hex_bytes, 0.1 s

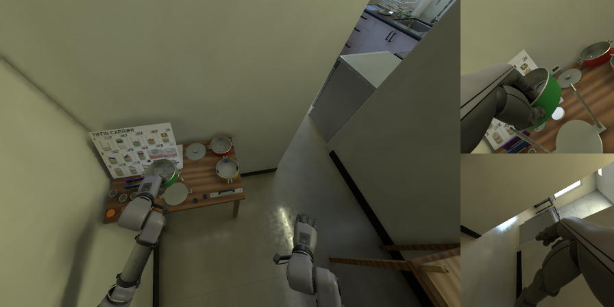R 302 730 73, 45 88 16, 18 -27 95, 96, tips 15 -12 123, 26 105 124, 5 106 125, -16 106 122, -40 102 103. L -300 665 249, -2 96 29, 10 29 -95, 0, tips 15 -42 123, 21 -55 125, 5 -51 125, -11 -52 122, -31 -62 109. Base. Head 12 58. Camera 886, 0 84 54, 100 0 0

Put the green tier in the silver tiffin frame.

80080080080080080000080080080080080080080080080080080080080080080082388C8187FE7DD7D1FFF800800800800800800800800800800800800800800800800800800800800
